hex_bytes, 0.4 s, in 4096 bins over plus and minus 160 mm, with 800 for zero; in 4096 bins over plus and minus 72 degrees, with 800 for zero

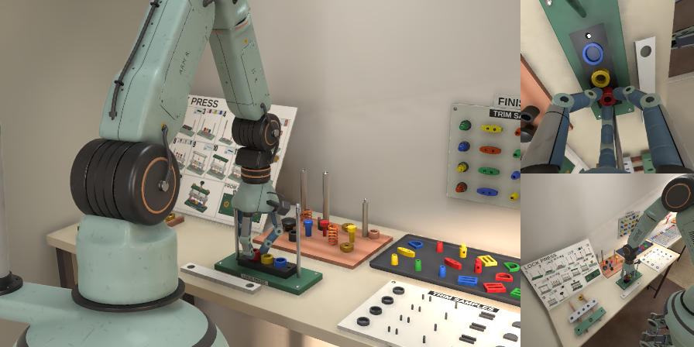R -29 562 1277, -5 100 -1, -99 -5 -14, 19, tips 0 -16 146, 15 9 146, -16 9 146. Base. Camera 610, -1 30 95, 100 3 0

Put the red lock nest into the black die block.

7FF7FE81E800800800F8C800800800800800800800800800800800800
